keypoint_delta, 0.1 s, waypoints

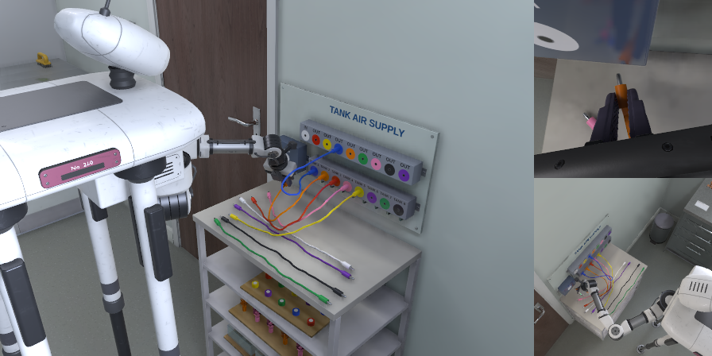R 71 856 1570, 25 86 45, 87 1 -50, 13. Base. Camera 924, 0 47 88, 100 0 0

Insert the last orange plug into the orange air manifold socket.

R464395447523499490499499499 B500500500
